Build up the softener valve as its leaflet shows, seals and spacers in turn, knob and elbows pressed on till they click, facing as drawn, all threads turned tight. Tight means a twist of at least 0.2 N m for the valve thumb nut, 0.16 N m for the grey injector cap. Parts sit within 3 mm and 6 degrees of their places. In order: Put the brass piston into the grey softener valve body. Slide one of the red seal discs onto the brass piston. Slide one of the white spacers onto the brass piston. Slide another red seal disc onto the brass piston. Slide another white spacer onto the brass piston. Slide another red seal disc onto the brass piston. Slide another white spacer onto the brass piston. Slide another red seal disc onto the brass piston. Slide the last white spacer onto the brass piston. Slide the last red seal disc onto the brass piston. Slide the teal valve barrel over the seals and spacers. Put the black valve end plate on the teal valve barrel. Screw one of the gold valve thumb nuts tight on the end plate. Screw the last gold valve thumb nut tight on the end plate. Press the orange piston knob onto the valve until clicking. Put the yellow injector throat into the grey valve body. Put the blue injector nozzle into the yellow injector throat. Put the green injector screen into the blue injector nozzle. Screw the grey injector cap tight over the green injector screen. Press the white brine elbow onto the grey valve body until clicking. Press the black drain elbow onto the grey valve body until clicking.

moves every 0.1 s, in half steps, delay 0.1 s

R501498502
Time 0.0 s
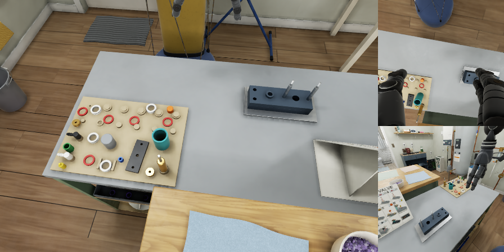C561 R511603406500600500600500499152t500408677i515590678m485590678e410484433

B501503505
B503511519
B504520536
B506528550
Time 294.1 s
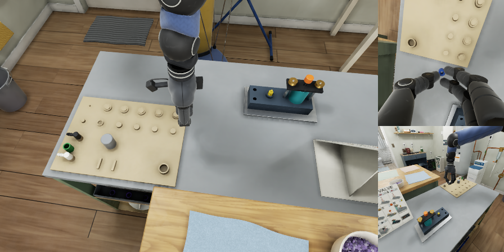C561 R501639342500600499494501600003t500486676i515516678m485508677e418522404

R600478545e570464492
R598474545
R596476545502498500500
R596476545
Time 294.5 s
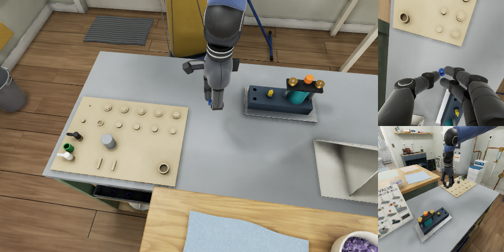C561 R522634352500600499493501600003t500486676i515516678m485508677e432516402

R598478545
R600476545500498500500e574488496
R598476547e584462505
R598476547e584464507
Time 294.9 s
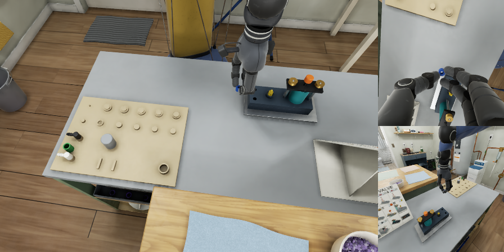C561 R543630361500600500491500600003t500486676i515516678m485508677e449511402

R598478545500498498500e580486503
R591490541e572500502
R581504537e568512500
R563522530500498500500
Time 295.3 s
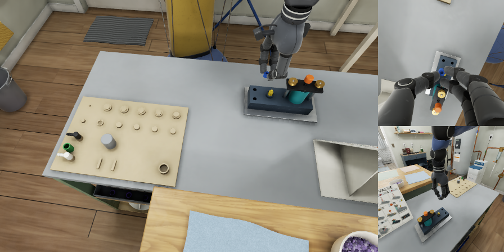C561 R563627371500600500490500600003t500486676i515516678m485508677e465509403

R543540523
R526550513
R512552506
R502550504
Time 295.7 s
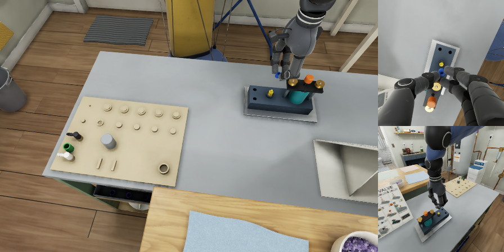C561 R572636374500600500489500599003t500486676i515516678m485508677e472516402

R500546504
R502536504
R502524504
R502510502
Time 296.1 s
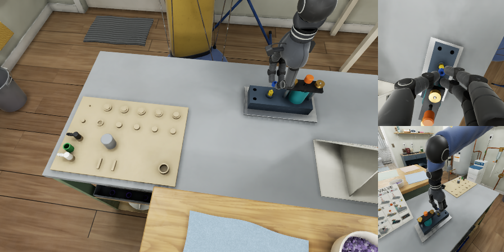C561 R572646374500600500489500599003t500486676i515516678m485508677e473521400

R500502502
hold
hold
hold
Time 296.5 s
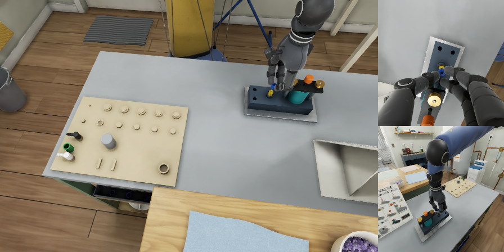C561 R572647374500600500489500599003t500486676i515516678m485508677e473522400

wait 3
R502504502500500504500
R504508502502500506500
R506510502502500508500
R504510502502500508500
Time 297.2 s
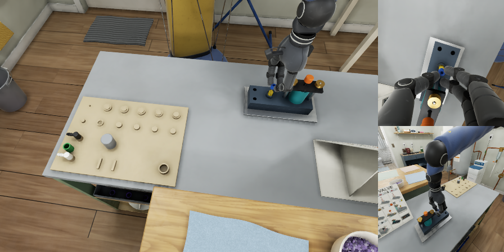C561 R572649374497600501490499599003t500486676i515516678m485508677e477523401

R502512502
R500514500
R500514502
R502512502
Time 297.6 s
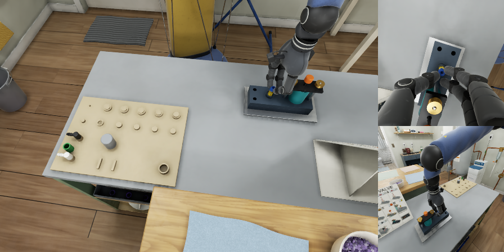C561 R572652374495600502490498599003t500486676i515516678m485508677e480525401

R502506502
hold
hold
Rt500502500i500496499
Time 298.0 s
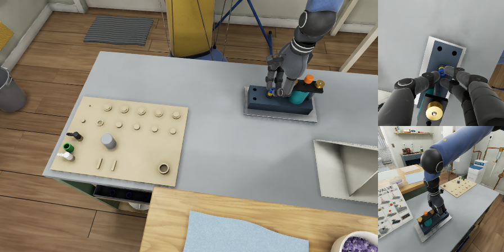C561 R573654374495600502489498599003t500486676i515516678m485508677e480526401

Rt500501500i500499500
Rt500499500i500501500m500501500
R500496502t500498500i500502500m500503500
R500488504t500496500i500503500m500504500e508494502
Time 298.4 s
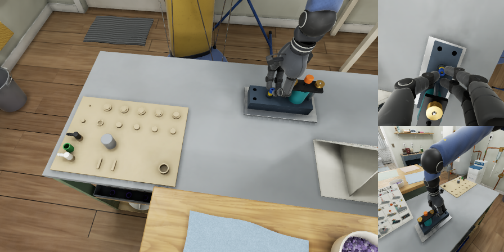C561 R573654374495600502489498599005t500485677i515517679m485509677e480526401

R502478504t500496499i500504499m500505500
R502458502t500489500i500511500m500514501
R500440502i500507500m500514501
R498422502i500505500
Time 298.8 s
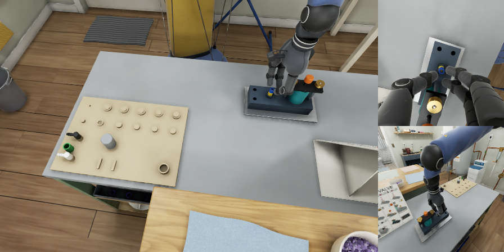C561 R572647374495600501490498599020t500478677i515523678m485518678e479520402

R494416502502498502500t500497500
R480420497502494500500e482450513
R460432491500492500500e468440515
R433454484500488500500e448454510
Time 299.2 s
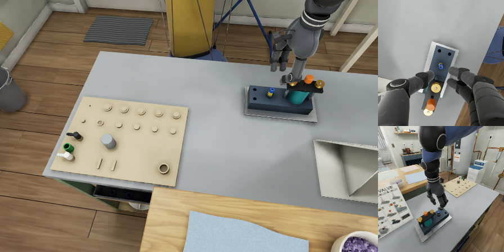C561 R569631373495600502487498599030t500473677i515526678m485525678e473507404

R415476479502486500500e430474502
R403498477502484500500
R399508475500482500500
R399512475500482500500
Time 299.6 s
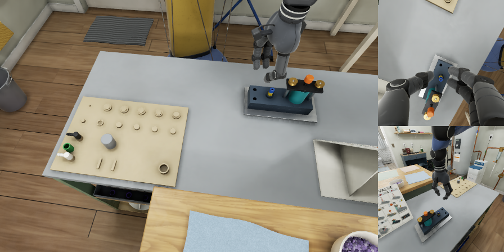C561 R550627368495600501475498597030t500473677i515526678m485526678e455503405

R399512475502482500500
R399512477502482500500e422502505
R399512475500482498500e424500508
R397510475500482500500
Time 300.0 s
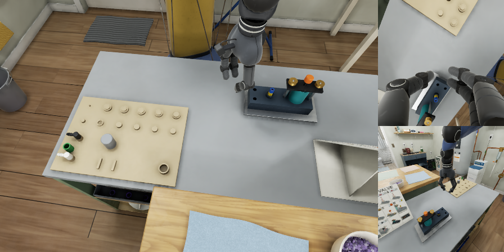C561 R527631362496600501462497592031t500473677i515526678m485526678e437503406

R397510475500482500500
R399512475500482500500
R399514475500482500500e424522510
R399512475500482500500e422526513
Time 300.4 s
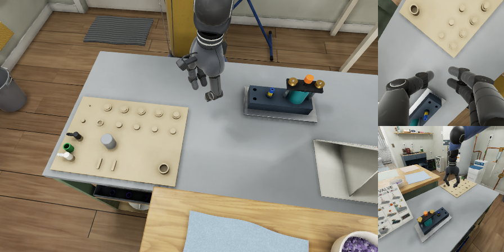C561 R504634355497600501449497586031t500473677i515526678m485526678e419505408

R397512475500484500500e418542511
R399512475498484500500e420540515
R397512475500482500500e435524518
R399510475500482500500e445512520
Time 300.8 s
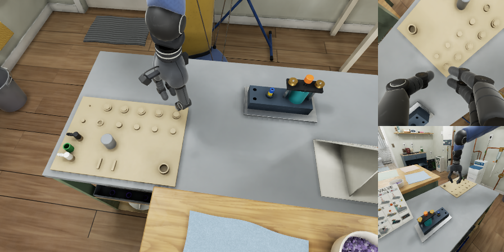C561 R482637349498600501438498579031t500473677i515526678m485526678e402511412

R399510475498482500500e439526520
R399512475498482500500e437542518
R397512475500482500500
R399510475500482500500
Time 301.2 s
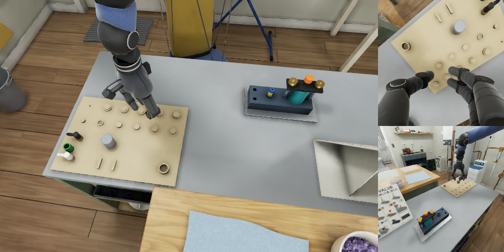C561 R459640342499600501428499569031t500473677i515526678m485526678e388516417

R399510475498482500500
R399510475498482500500e455538517
R399510475498482500500e457540517
R397514477500482500500
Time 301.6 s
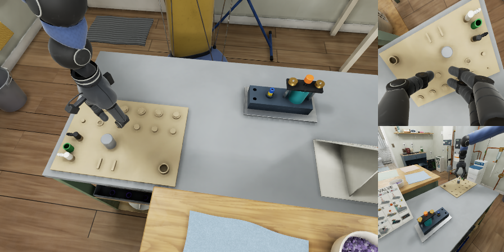C561 R436643336500600500419500558031t500473677i515526678m485526678e377522422

R399512475498482500500
R399510475498482500500e474528511
R401510475498484500500e478536507
R409520477498486502500
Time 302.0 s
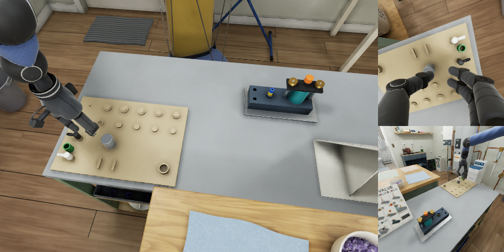C561 R414647330501600500411501546031t500473677i515526678m485526678e370527426

R421530483498486502500
R446532488498490500500e498534494
R466534493498494500500e496546494
R484528499e502536492
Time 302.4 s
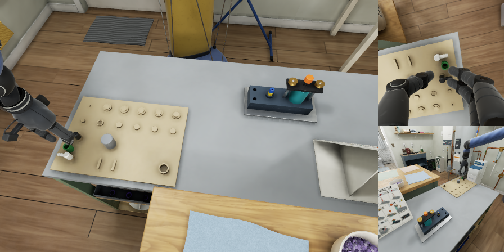C561 R398654325501600500408501538031t500473677i515526678m485526678e368534426

R496518502e506522492
Re508514492
R502498504
hold
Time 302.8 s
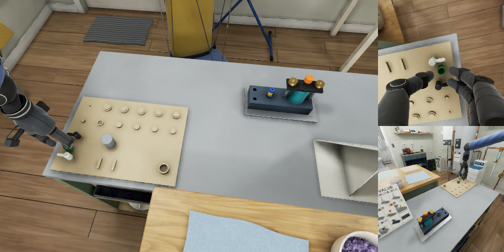C561 R397658325501600500407501537031t500473677i515526678m485526678e368536426

hold
hold
R502510502500498502500
R502522502500496502500
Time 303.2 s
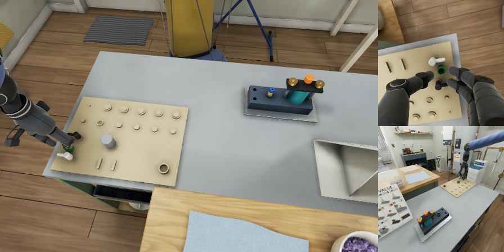C561 R397659325500600500407501537031t500473677i515526678m485526678e368536426

R502530502500496500500
R502532502
R502528504
R502518504e504526494
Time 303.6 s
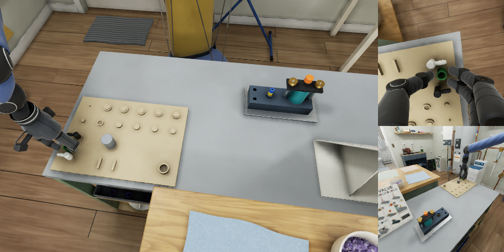C561 R397667325500600500406500535031t500473677i515526678m485526678e369540424

hold
R500500504
hold
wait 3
R500494502500498500500
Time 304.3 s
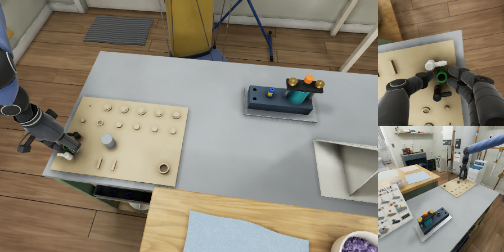C561 R397668325500600500406501535031t500473677i515526678m485526678e369541424

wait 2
R502496504
hold
Rt500505500i500496500m500496500
Ri500495500m500495500
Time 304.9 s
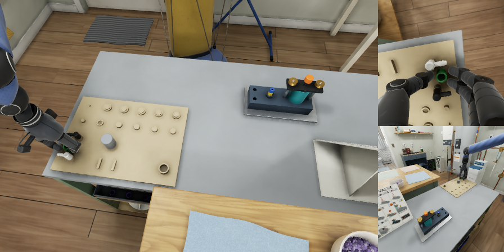C561 R397668325500600500406501534030t500473677i515526678m485526678e369541424

Rt500506500i500495500m500495500
Rt500506500i500495500m500495500
Rt500505500i500495500m500495500
Rt500505500i500495500m500495500
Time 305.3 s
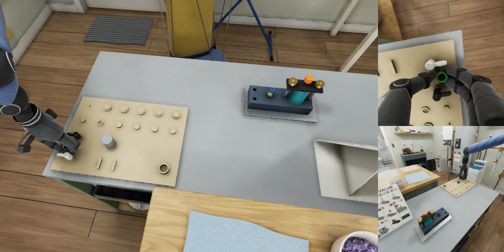C561 R397668325500600500406501534017t500480677i515520678m485520678e369541424

Rt500501500i500498500m500498500
Rt500504498i500498499m500498499
Rt500507497i500496498m500496498
hold
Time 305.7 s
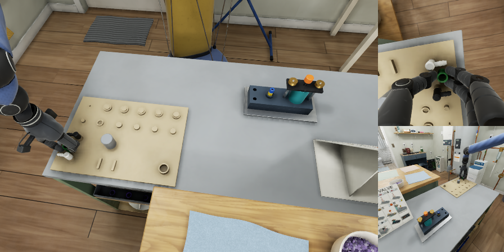C561 R397668325500600500406501534014t500482677i515518678m485518678e369541424

R502494502i500495498m500495498
R502490502m500494498
R502482502
R502468504i500496499
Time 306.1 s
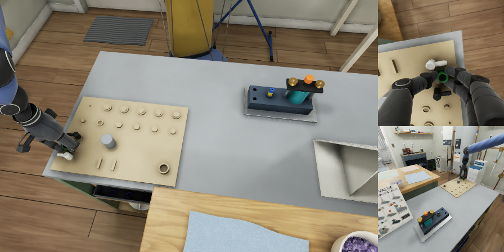C561 R397666325500600500406501534013t500482676i515518678m485518678e369541425

R506454504500502500500
R518442507500504500500
R532436511500506500500
R555440518500510500500
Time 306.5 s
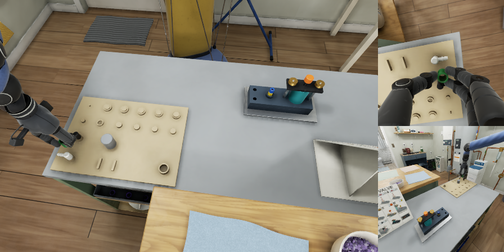C561 R401655326501600499407501537013t500482676i515518678m485518678e367536427

R575452524500514500500
R593466525502516500500
R601478529502518500500e529490479
R605482529502518500500
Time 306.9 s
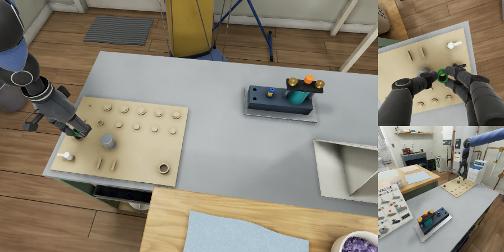C561 R419648332500600499412501548013t500482676i515518678m485518678e369532425

R603482529502518500500
R603482531500520500500
R605484531500520498500e539484475
R605484531502518498500e549470472
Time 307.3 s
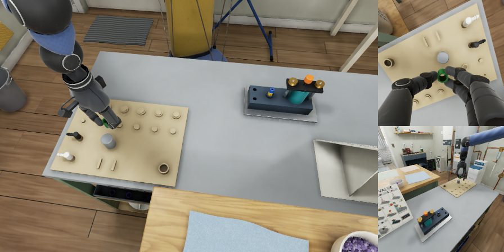C561 R442645338500600499420501560013t500482676i515518678m485518678e376530421

R603482529502518498500e549480472
R603484529500518500500e547496472
R603484529500518500500e547498472
R603484531500518498500e553498470
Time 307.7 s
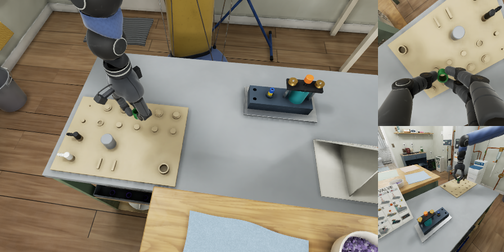C561 R464642344500600499430501571013t500482676i515518678m485518678e387526415

R603484531502518498500e559484472
R603482531500518498500e567472474
R605482531500518500500e567480474
R603482531500520500500e569496472
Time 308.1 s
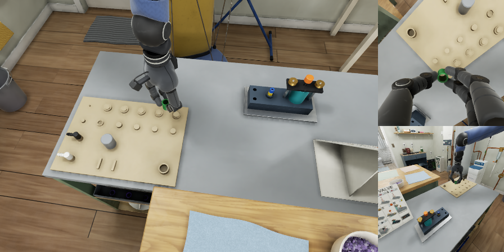C561 R487639351500600499440501580013t500482676i515518678m485518678e401521410

R603484529500520498500e565500474
R603484529500518498500e571496476
R603484531502518500500e579474481
R603484531500518500500e584474483
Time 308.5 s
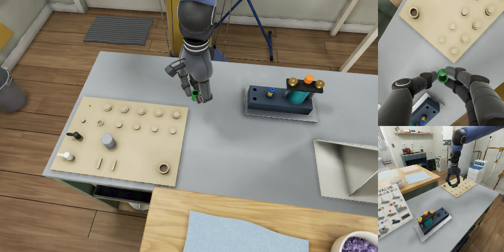C561 R509636357500600500453500588013t500482676i515518678m485518678e417517405

R605480529500518500500e578490483
R603484531500518498500e574502484
R601486529500518498500
R603484529500518500500e584500487
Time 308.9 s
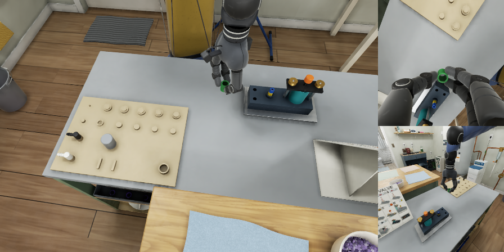C561 R532633363500600499466501594013t500482676i515518678m485518678e435515402

R605484531500520500500e596476497
R605484531500518498500e594476501
R601484529500518498500e586496499
R593496527500518498500
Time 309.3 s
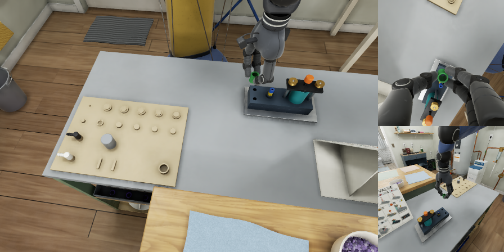C561 R555630370500600500480500598013t500482676i515518678m485518678e455511402

R583512525500516500500
R565530518500512500500
R546540512
R524546509498504498500
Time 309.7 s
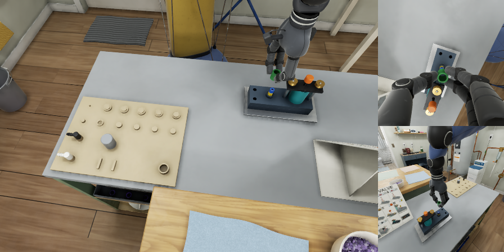C561 R569636374500600500489500599013t500482676i515518678m485518678e469517401

R510542506
R502532504
R502518504
R502506502500500500500
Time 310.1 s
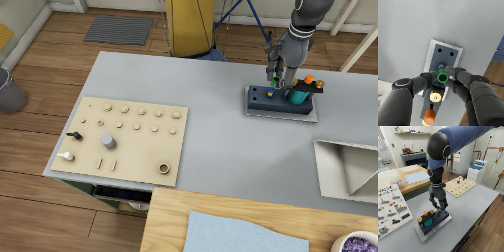C561 R570644374501600499490501599013t500482676i515518678m485518678e470522400

hold
hold
hold
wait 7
R502508500502500502500
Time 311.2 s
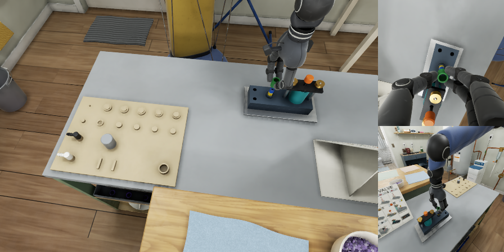C561 R570644374501600500490500599013t500482676i515518678m485518678e470522400

R502518498504500502500
R502522500e514516498
R500518500502500500500
R500514502
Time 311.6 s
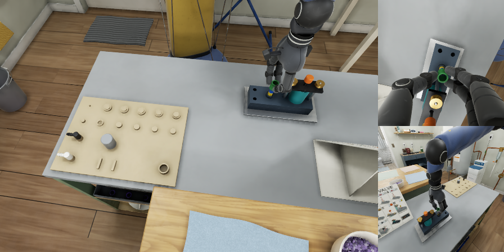C561 R570648373500600502490498599013t500482676i515518678m485518678e472524400

R500516502
R502518502
R502520502
R500518502
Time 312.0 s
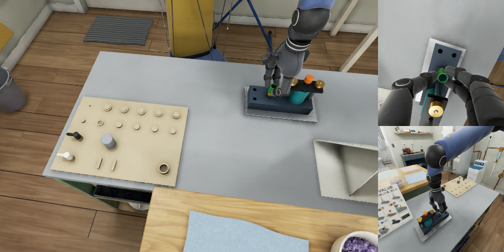C561 R570652373500600502490498599013t500482676i515518678m485518678e473527399

R500514502
R500506502
hold
hold
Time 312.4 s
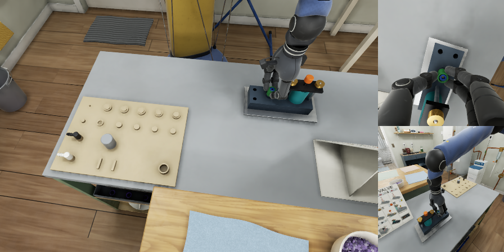C561 R570655373500600502490498599014t500482677i515518678m485518678e473529399

Rt500504499i500497499m500496499
Rt500501500i500499500m500499500
Rt500499500i500501500m500501500
Rt500498500i500502500m500502500
R502490502t500497500i500504500m500503500
R502478504t500496500i500505500m500505500
R502458504t500488500i500512500m500512500
R500442502t500485500i500514500m500514500
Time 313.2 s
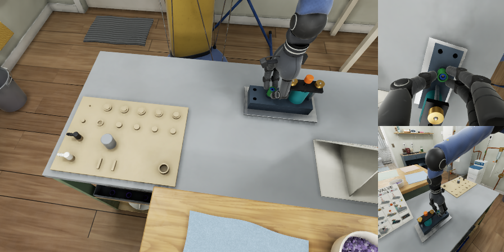C561 R570652373500600502490498599022t500478677i515522678m485522678e472526399

R494428500i500511500e494458508
R484422499500498502500
R466430493
R448448488
